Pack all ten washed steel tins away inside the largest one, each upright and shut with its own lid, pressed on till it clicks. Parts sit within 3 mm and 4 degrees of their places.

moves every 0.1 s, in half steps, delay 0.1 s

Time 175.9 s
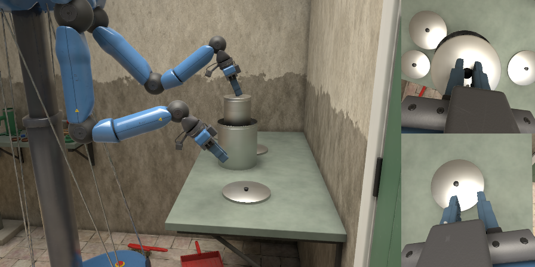C515 R517603536567574504506500400030e399571529 L540563628540592500500500400016e446549632

L498554498
L498560498
L498566500
L498568500
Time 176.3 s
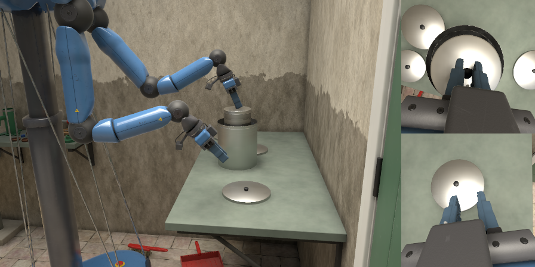C515 R517603536567574504506500400030e399571529 L540577627540592500501500400016e442553632

L496568501
L496564499
L496554499
L498540498
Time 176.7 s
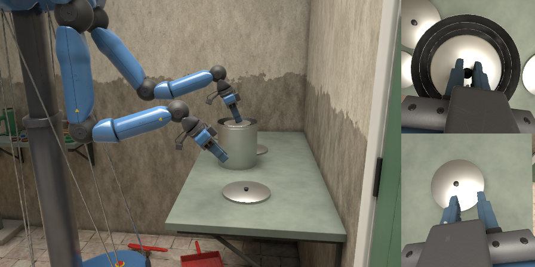C515 R517603536567574504506500400030e399571529 L540595628540592500501500400016e438556633

L498528500
L498522500
L498516500
L496512499
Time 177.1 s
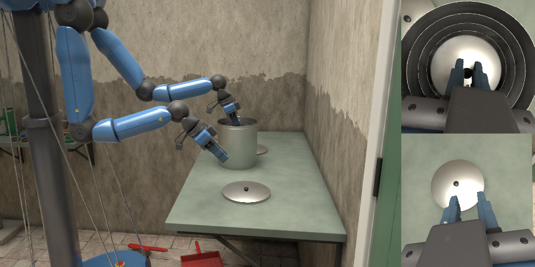C515 R517603536567574504506500400030e399571529 L540604628540592500500500400016e437557633

hold
hold
L498496500
hold
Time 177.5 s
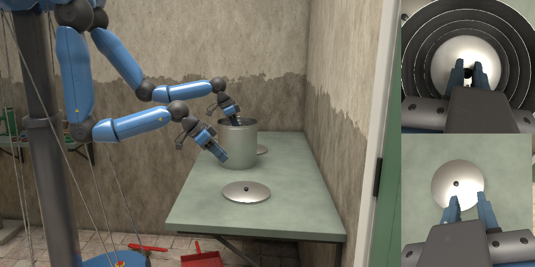C515 R517603536567574504506500400030e399571529 L540606628540592501500500400016e437557633

hold
L498494500
L498490500
L500490498
L502492498
L500496498
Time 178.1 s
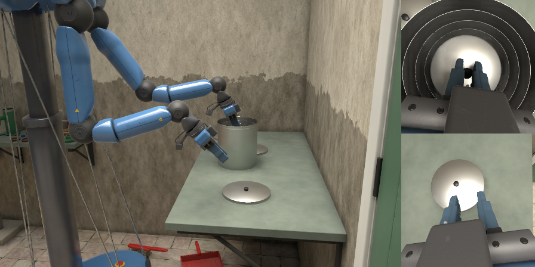C515 R517603536567574504506500400030e399571529 L540606628540592500501500400016e437557633

L498500498
hold
L498496500
hold
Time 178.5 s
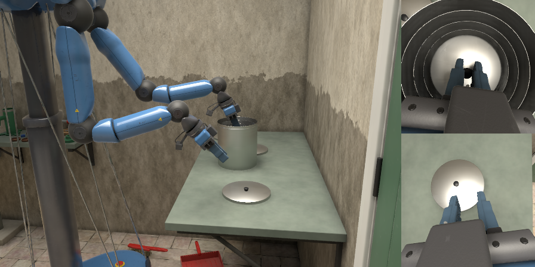C515 R517603536567574504506500400030e399571529 L540606627540592500500500400016e437557633

hold
L500500500500500500511
hold
hold
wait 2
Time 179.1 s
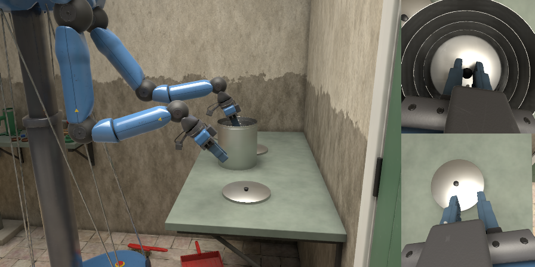C515 R517603536567574504506500400030e399571529 L540606627540592500500500400027e437556633

hold
L498488500
L498464500
L498438500
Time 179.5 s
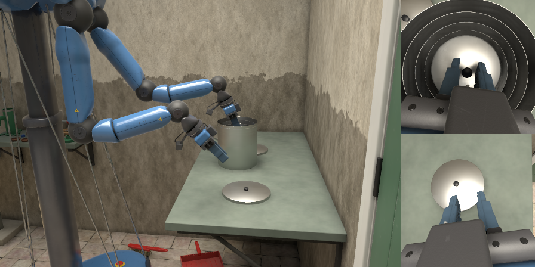C515 R517603536567574504506500400030e399571529 L540605627540592500500500400027e437556633

L500416500
L496412509500498500503
L489428527
L483458553500496502500
